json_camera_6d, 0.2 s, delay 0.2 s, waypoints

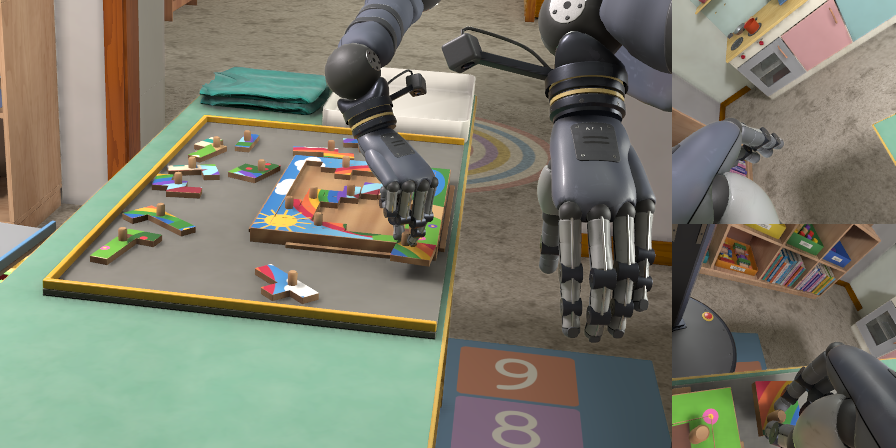R 91 12 1455, -5 93 36, 65 30 -70, 1, tips 15 36 125, 16 60 126, 6 43 70, -10 40 62, -21 39 56. L 182 52 888, -5 93 37, -2 -37 93, 96, tips 15 12 123, 21 -106 124, 4 -106 125, -13 -107 122, -28 -104 102. Base. Camera 595, 5 -93 -37
{"right": {"position": [0.091, 0.012, 1.455], "rotation": [0.759, -0.200, 0.620, 0.649, 0.305, -0.697], "gripper": 0.001, "thumb": [0.015, 0.036, 0.125], "index": [0.016, 0.060, 0.126], "middle": [0.006, 0.043, 0.070], "ring": [-0.010, 0.040, 0.062], "little": [-0.021, 0.039, 0.056]}, "left": {"position": [0.182, 0.052, 0.888], "rotation": [-0.999, -0.035, -0.037, -0.021, -0.368, 0.929], "gripper": 0.096, "thumb": [0.015, 0.012, 0.123], "index": [0.021, -0.106, 0.124], "middle": [0.004, -0.106, 0.125], "ring": [-0.013, -0.107, 0.122], "little": [-0.028, -0.104, 0.102]}, "base": [0.000, 0.000, 0.000]}

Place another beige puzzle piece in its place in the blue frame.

{"right": {"position": [0.087, -0.019, 1.452], "rotation": [0.883, -0.127, 0.452, 0.467, 0.343, -0.815], "gripper": 0.000, "thumb": [0.015, 0.039, 0.124], "index": [0.016, 0.055, 0.125], "middle": [0.006, 0.043, 0.070], "ring": [-0.010, 0.040, 0.062], "little": [-0.021, 0.039, 0.057]}, "left": {"position": [0.182, 0.052, 0.888], "rotation": [-0.999, -0.038, -0.032, -0.016, -0.366, 0.931], "gripper": 0.096, "thumb": [0.015, 0.012, 0.123], "index": [0.021, -0.106, 0.124], "middle": [0.004, -0.106, 0.125], "ring": [-0.013, -0.107, 0.122], "little": [-0.028, -0.104, 0.102]}, "base": [0.000, 0.000, 0.000]}
